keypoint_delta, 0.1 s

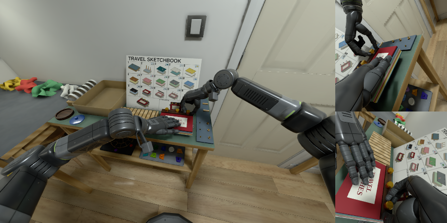R 103 382 414, -4 100 -1, -89 -4 46, 23, tips 15 28 124, 23 65 126, 6 65 125, -10 40 66, -21 39 60. L -30 428 286, 9 99 8, -77 12 -62, 30, tips 56 -104 75, 27 -143 96, 4 -154 102, -18 -145 98, -40 -123 85. Base. Head 4 33. Camera 1260, -1 68 73, 100 1 0

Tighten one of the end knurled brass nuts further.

R499500500510501519492500486t500500500i500500500m500501501r500500500l500500500 L503510504501497498477505479t500500500i500500500m501521518r500501501l500501501 B500500500
